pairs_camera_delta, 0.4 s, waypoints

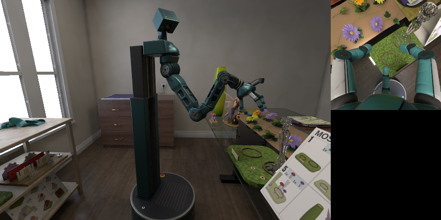R 482 -1 811, 46 86 -22, -86 38 -34, 74, tips 0 -45 152, 39 23 153, -39 22 153. Base. Camera 458, -2 -97 -24

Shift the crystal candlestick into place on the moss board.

position x=+1 y=-12 z=-151 rotation rx=+10.6 ry=+7.1 rz=+8.7 grip=-1 thumb thumb_x=+0 thumb_y=+0 thumb_z=+0 index index_x=+0 index_y=+0 index_z=+0 middle middle_x=+0 middle_y=+0 middle_z=+0 | base forward=+0 left=+0 turn_left=+0.0
